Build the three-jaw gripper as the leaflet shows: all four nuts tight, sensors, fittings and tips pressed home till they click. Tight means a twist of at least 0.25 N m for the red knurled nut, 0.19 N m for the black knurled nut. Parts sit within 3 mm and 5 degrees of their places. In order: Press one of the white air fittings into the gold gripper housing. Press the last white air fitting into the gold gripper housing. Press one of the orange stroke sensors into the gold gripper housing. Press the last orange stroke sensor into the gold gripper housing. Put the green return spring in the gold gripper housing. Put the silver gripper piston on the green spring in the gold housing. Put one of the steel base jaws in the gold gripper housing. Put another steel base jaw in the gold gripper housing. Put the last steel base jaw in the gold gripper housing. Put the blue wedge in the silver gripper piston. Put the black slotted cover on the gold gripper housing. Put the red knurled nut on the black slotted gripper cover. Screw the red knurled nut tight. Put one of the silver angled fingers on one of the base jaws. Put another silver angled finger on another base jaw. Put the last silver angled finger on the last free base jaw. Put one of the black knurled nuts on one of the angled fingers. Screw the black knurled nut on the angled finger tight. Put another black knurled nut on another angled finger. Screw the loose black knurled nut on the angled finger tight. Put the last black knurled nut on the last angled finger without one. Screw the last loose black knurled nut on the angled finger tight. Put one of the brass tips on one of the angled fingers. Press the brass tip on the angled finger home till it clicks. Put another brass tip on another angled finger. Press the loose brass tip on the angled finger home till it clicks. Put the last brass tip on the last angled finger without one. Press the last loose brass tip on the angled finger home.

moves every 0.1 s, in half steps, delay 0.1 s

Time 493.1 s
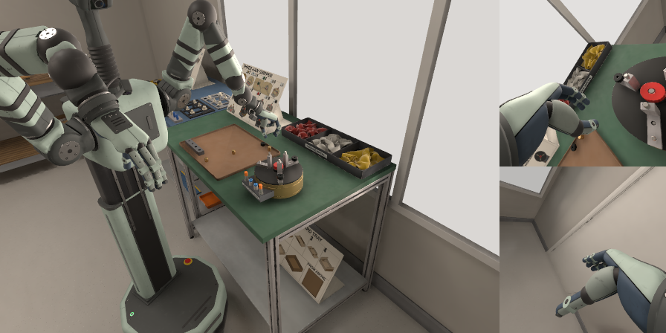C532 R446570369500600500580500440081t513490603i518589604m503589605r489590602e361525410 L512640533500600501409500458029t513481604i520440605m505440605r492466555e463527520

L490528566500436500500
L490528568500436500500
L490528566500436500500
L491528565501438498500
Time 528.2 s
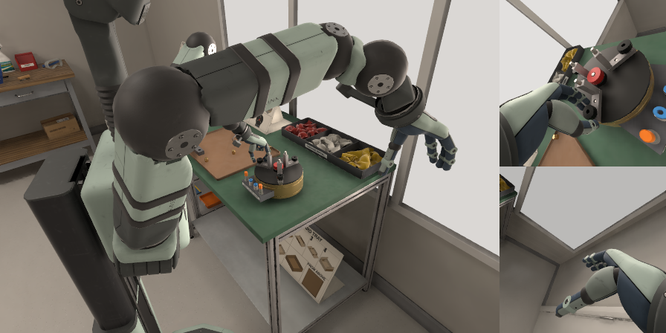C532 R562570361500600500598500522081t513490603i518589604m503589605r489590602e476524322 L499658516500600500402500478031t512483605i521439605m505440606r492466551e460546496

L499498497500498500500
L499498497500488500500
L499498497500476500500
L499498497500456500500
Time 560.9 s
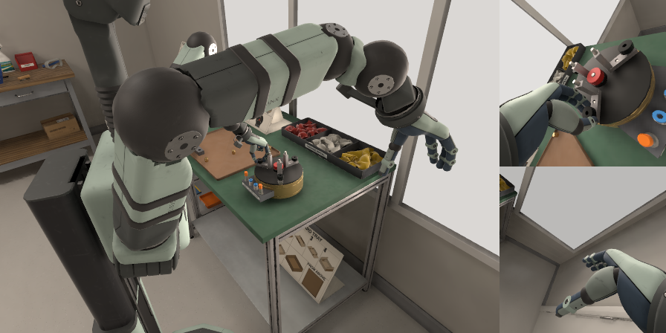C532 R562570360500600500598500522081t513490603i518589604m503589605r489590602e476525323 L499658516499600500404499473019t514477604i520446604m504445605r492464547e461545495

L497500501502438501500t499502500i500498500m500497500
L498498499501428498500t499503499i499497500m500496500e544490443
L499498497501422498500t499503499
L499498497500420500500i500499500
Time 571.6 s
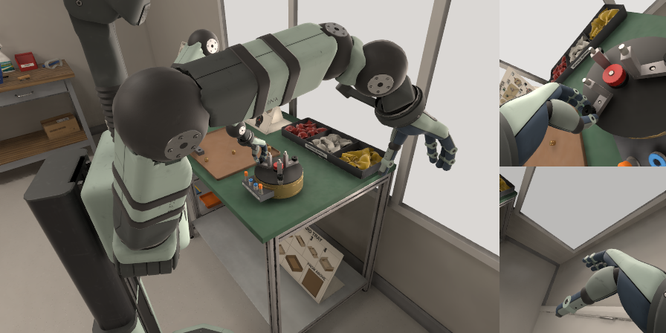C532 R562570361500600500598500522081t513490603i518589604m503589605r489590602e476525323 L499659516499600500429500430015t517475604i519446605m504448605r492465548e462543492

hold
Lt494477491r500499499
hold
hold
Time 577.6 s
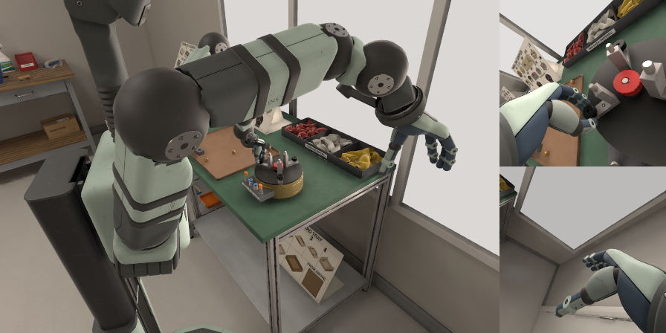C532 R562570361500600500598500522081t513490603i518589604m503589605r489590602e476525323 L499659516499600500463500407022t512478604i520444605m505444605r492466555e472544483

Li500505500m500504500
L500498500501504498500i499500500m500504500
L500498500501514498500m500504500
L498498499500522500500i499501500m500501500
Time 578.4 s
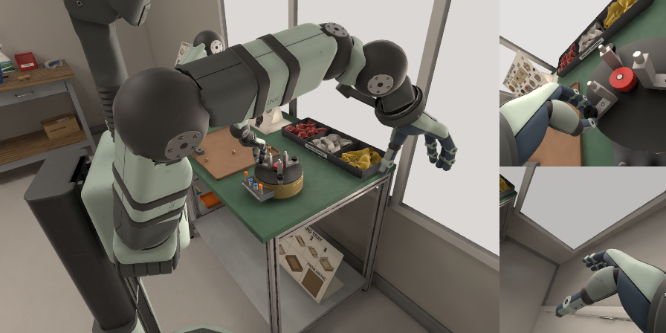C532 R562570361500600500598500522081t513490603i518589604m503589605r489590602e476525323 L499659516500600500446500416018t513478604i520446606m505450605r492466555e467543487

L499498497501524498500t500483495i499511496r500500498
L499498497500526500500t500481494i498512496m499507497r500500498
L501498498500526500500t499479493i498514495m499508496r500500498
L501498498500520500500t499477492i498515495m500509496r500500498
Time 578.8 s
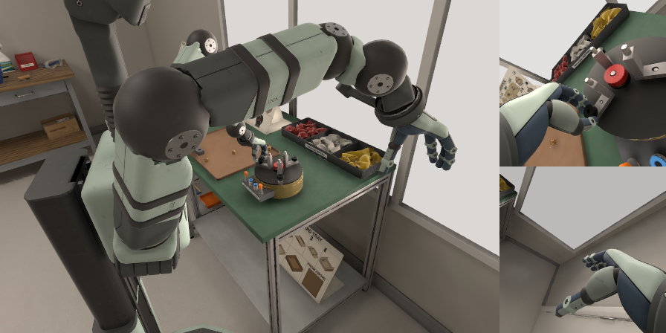C532 R562570361500600500598500522081t513490603i518589604m503589605r489590602e476525323 L499659516500600500431500427016t515477604i520446606m505451604r492466551e461543493

Li498515495r500500498
Lt498477492r500499498
Lt501476491i497517494m499509496r500499498
hold
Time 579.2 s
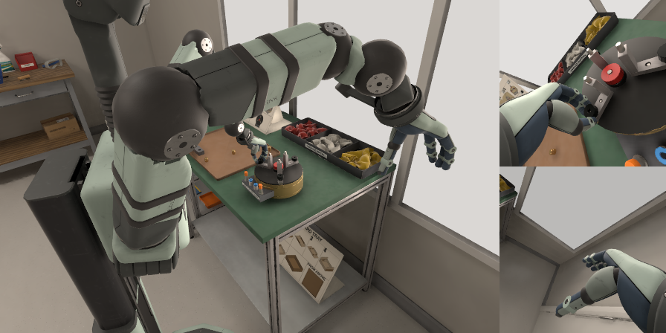C532 R562570361500600500598500522081t513490603i518589604m503589605r489590602e476525323 L499659517500600500425500434014t512476604i520447605m505453604r492465549e459544495

L500498494500504500500
L499498496500514500500t503476491m500507497r500499499
L499498496498520499500
L497498495498520499500
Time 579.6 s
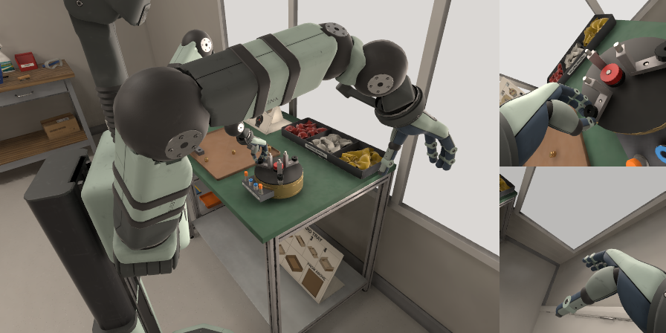C532 R562570361500600500598500522081t513490603i518589604m503589605r489590602e476525323 L499659517500600501421500439012t511476604i521448605m504454604r492464547e456544497

L499498496500516500500
L500498494
hold
Lt502476491i496518494m500505498
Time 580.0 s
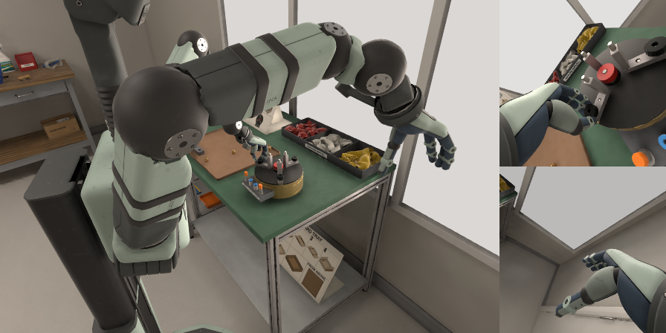C532 R562570361500600500598500522081t513490603i518589604m503589605r489590602e476525323 L499659517500600500416500446012t512476604i521447606m504455604r492464547e454544498

hold
L500498494498506499500
L500498494498514499500
L500498494500520500500
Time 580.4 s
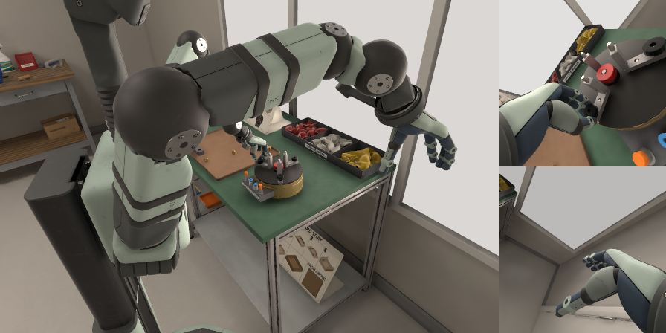C532 R562570361500600500598500522081t513490603i518589604m503589605r489590602e476525323 L499659517500600500414500448012t513476604i521447606m504455604r492464547e454544499

L498498493500522500500
L498498493500518500500
Li496519492m501503498
hold
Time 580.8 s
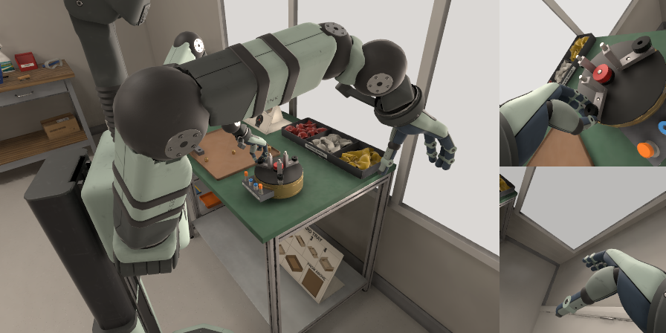C532 R562570361500600500598500522081t513490603i518589604m503589605r489590602e476525323 L499659517500600501408500460012t515476604i521447606m504456604r492464547e451545501

hold
L501498492499512502500
L501498492500522500500
L501498492498518499500t498476490m500502499
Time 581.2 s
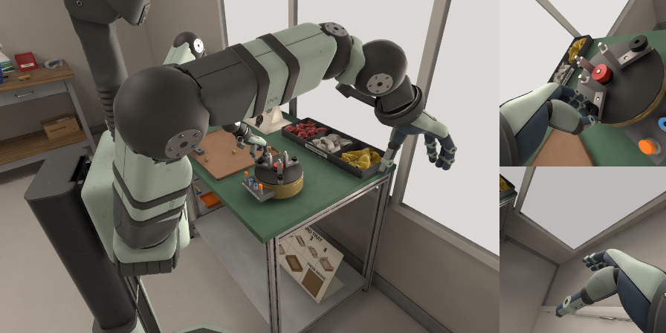C532 R562570361500600500598500522081t513490603i518589604m503589605r489590602e476525323 L499659517500600501406500465012t516476604i521447606m505456604r492464547e450546502

hold
hold
Lt496476491i496520492m500501500
hold
L499498491500508500500
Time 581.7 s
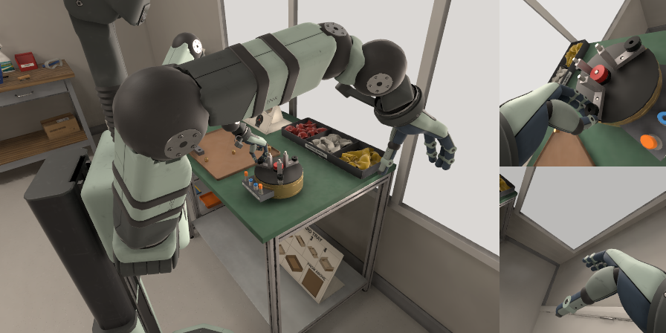C532 R562570361500600500598500522081t513490603i518589604m503589605r489590602e476525323 L499659517500600500405500470012t516476604i521447606m505456604r492464547e449546503

L499498491500516500500
hold
hold
Lt496475490m500499500
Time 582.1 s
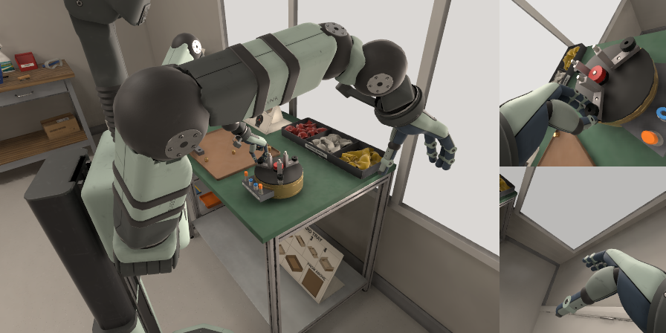C532 R562570361500600500598500522081t513490603i518589604m503589605r489590602e476525323 L499659517500600501403501476012t515476604i521447606m505456604r492464547e448547503

hold
L499498497500500500500
hold
hold
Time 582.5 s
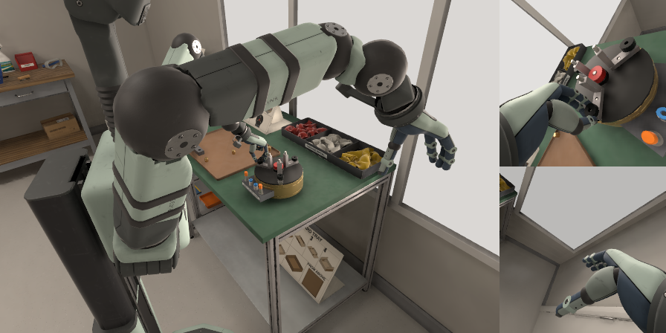C532 R562570361500600500598500522081t513490603i518589604m503589605r489590602e476525323 L499659517501600501403501475012t514476604i521447606m505455604r492464547e448547503

hold
L499498497500500500500
hold
hold
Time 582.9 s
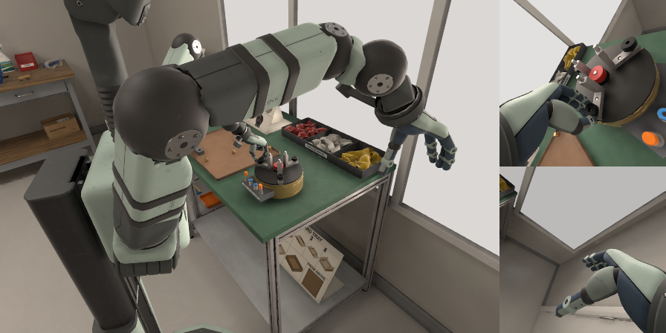C532 R562570361500600500598500522081t513490603i518589604m503589605r489590602e476525323 L499659517501600501403501474012t514476604i521447606m505455604r492464547e448547503

hold
Lt498478492m500501500
Lt498489497i498510497
Lt499500500i500499500m500499500
Lt500501500
Li500499500m500498500
Lm500498500
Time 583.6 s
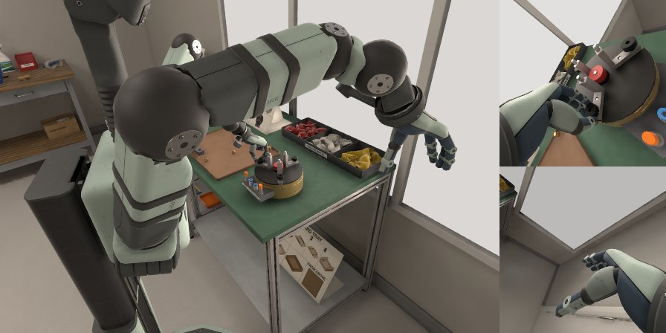C532 R562570361500600500598500522081t513490603i518589604m503589605r489590602e476525323 L499659517501600501403501475015t514477605i521445606m505455604r492464547e448547503

Lt500501499i500499499m500497500
Lt499505499i500495499m500492500r500500501
Lt499507500i499493499m500484501r500501504
Li499496500m501484501r500502505
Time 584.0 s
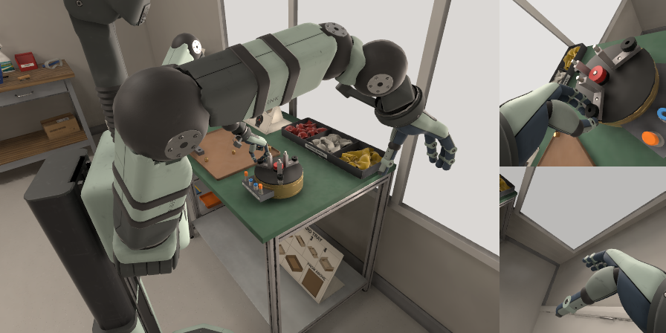C532 R562570361500600500598500522081t513490603i518589604m503589605r489590602e476525323 L499659517501600501403501475022t514480604i521442606m505450604r492464547e448547503

Lt499501501i499499500m501492501r500502506
Lt500498500m501499500
Lt500497500i500501500m500502500r500500503
Lr500500502
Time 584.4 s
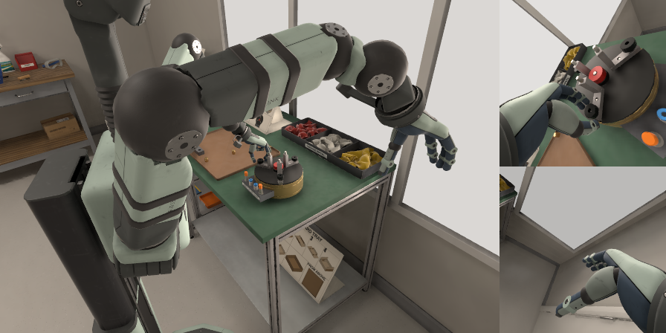C532 R562570361500600500598500522081t513490603i518589604m503589605r489590602e476525323 L499659517501600501403501475030t513482604i520439606m506439605r492466554e448547503

Li500501500
hold
L497496497
L498494493499502502500
L498488493497504501500
L499480496
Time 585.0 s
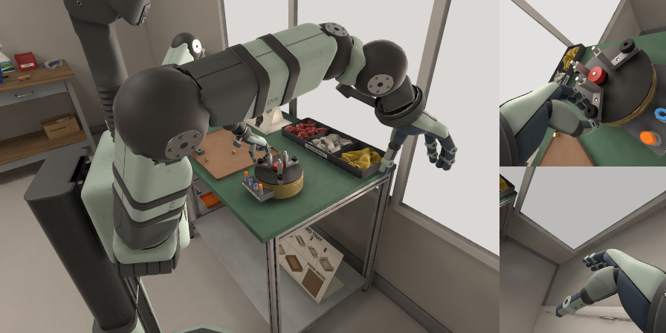C532 R562570361500600500598500522081t513490603i518589604m503589605r489590602e476525323 L499658516500600500403500476029t513481604i520440606m505440605r492466555e448546503

L498472499500500500500
L496466499
L498454499
L498444499
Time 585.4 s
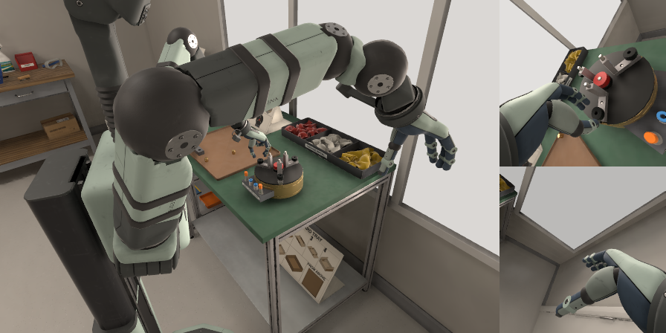C532 R562570361500600500598500522081t513490603i518589604m503589605r489590602e476525323 L499652516500600500403500476029t513481604i520440606m505440605r492466555e447542500

L501442515500492500500e506462456
L509444541500482500500e516470457
L517466569499472502500e518494485
L520502591499462502500
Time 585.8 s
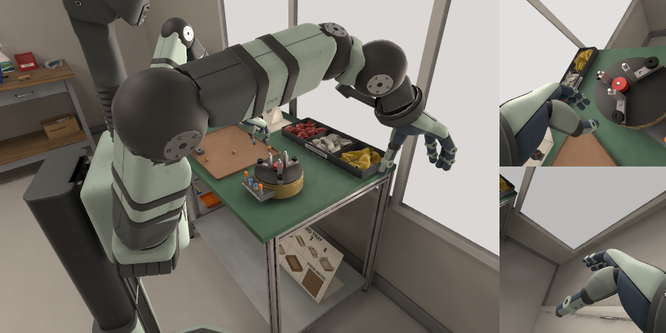C532 R562570360500600500598500522081t513490603i518589604m503589605r489590602e476525323 L500640523500600500405500468029t513481604i520440606m505440605r492466555e446534492

L521530602500458500500
L520546604500458500500
L519552601500458500500
L518556599502458501500
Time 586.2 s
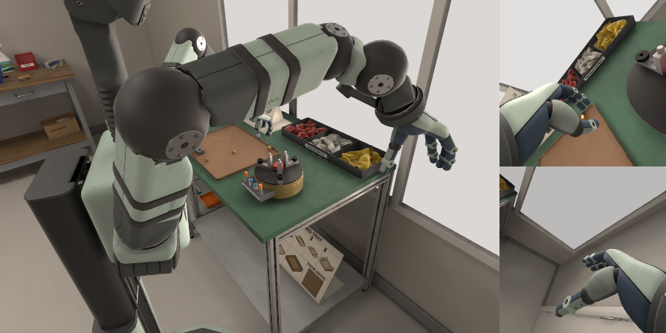C532 R562570361500600500598500522081t513490603i518589604m503589605r489590602e476525323 L505647545499600499420498440029t513481604i520440606m505440605r492466555e453542497

L519556595502460501500
L518556592502460501500
L516554583503464499500
L514552572503470499500
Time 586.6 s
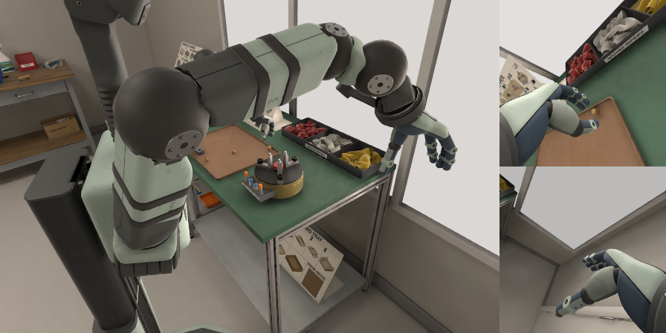C532 R562570361500600500598500522081t513490603i518589604m503589605r489590602e476525322 L509660566498600499441498419029t513481604i520440606m505440605r492466555e462560505

L508550551500478500500
L503550528500486500500
L501540509
L500526500
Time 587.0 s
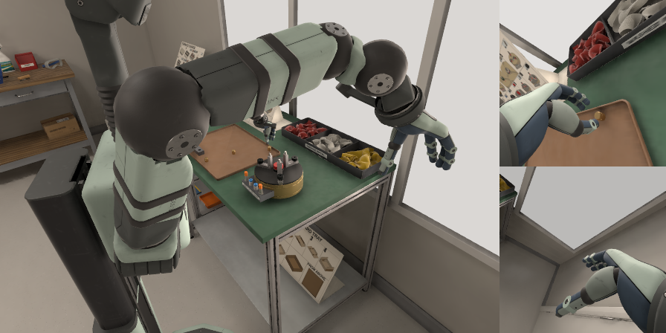C532 R562570361500600500598500522081t513490603i518589604m503589605r489590602e476525322 L511672576498600499454498411029t513481604i520440606m505440605r492466555e468579508

L499512497503500499500
hold
hold
hold
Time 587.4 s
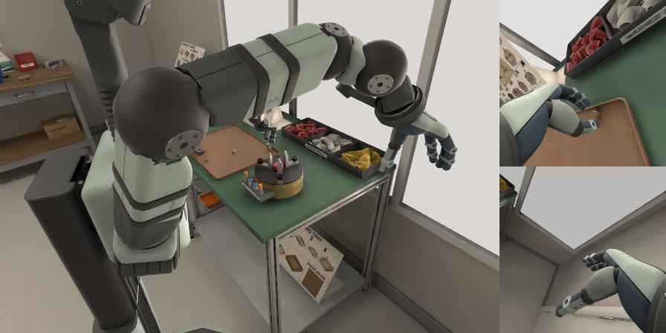C532 R562570361500600500598500522081t513490603i518589604m503589605r489590602e476525322 L511674576499600500454499411029t513481604i520440606m505440605r492466555e468581508

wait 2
L499494497
hold
L497496495
hold
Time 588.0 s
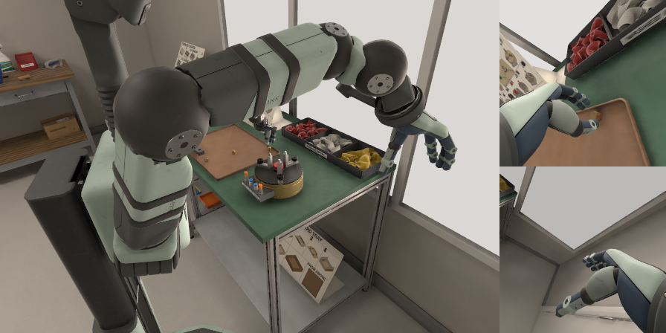C532 R562570361500600500598500522081t513490603i518589604m503589605r489590602e476525323 L511673576499600500454499411029t513481604i520440606m505440605r492466555e468580508

L499498497
Lt500499500i500502500m500501500
L497504501500498500500t500497500
L495510503t500489498i499506499m500504499r500500499
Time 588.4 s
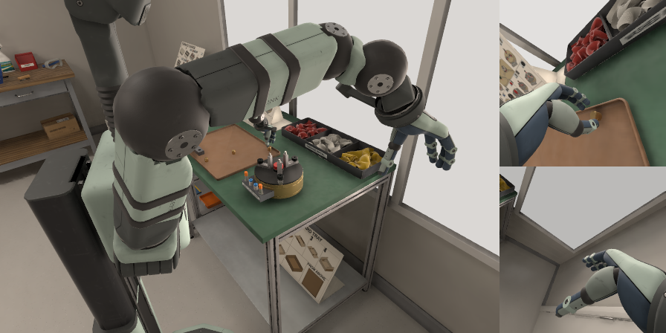C532 R562570361500600500598500522081t513490603i518589604m503589605r489590602e476525323 L511674576499600500454499411028t513481604i520441606m505440605r492466555e468580508

L495516503503498499500t499500500i500501500m500499500r500500501
L496518501t500494498i499504499m500503499r500500499
L496516499t500504501i500498500m500500501r500500501
L498512499
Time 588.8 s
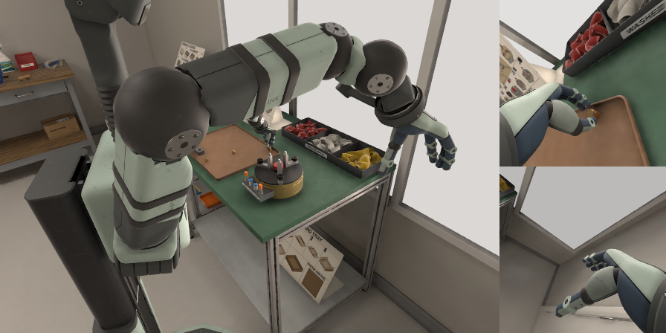C532 R562570361500600500598500522081t513490603i518589604m503589605r489590602e476525323 L510678577499600501455500411019t513476603i520445605m505442604r492466555e468584509

hold
hold
Lt500499500
Lt500496500i500503500m500504500
Lt500495500i500504500m500505500
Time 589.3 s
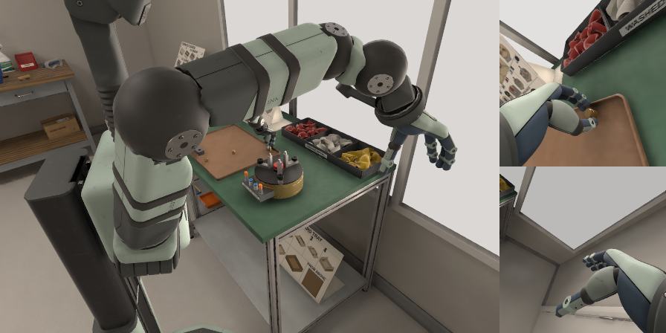C532 R562570361500600500598500522081t513490603i518589604m503589605r489590602e476525322 L511679577499600501455500411022t513478604i520443605m505443605r492466556e468586509

Lt500495500m500505500
Lt500496500i500504500m500505500
Lt500496500i500504500m500505500
Lt500501500i500504500m500503500
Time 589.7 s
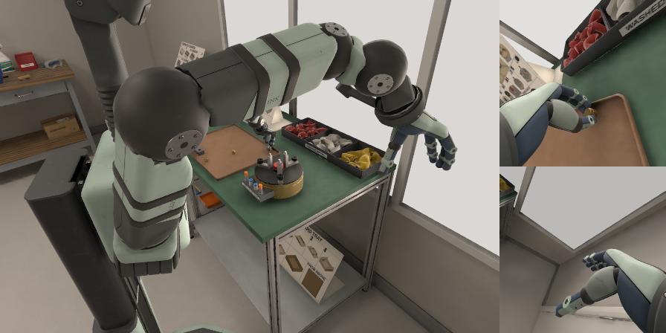C532 R562570361500600500598500522081t513490603i518589604m503589605r489590602e476525322 L511679578499600501455500411013t513473605i520448605m505448606r492466556e468586509

L497496495i500504500m500500499
L496496494t500495499i500501500m500503499r500500499
L493496496t500491498m500503499r500500497
L491496495t500493498i500499499
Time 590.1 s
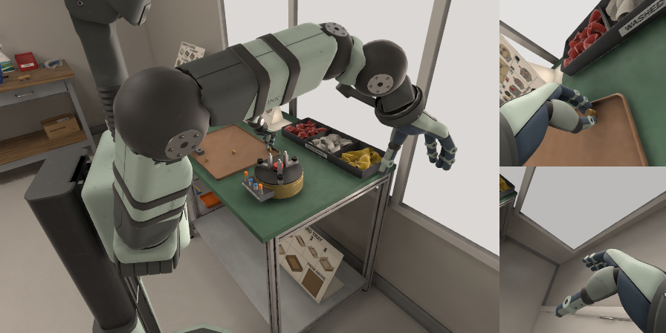C532 R562570361500600500598500522081t513490603i518589604m503589605r489590602e476525323 L510679577499600501455500411012t513473605i520449606m505449606r492466555e468585509

L490496492i499501499
L490496492t500495499i499502499m500504498r500500498
L492496493r500499498
L494498494
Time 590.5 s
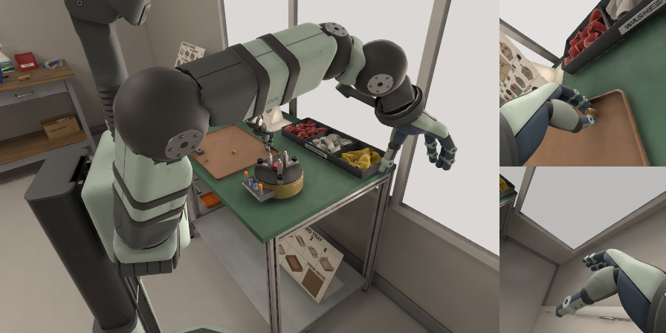C532 R562570361500600500598500522081t513490603i518589604m503589605r489590602e476525322 L508679576499600501455500411011t513473604i520448605m505449606r492466552e468583509

L495498496
hold
hold
hold
L501498498t500497500i500501500m500502500
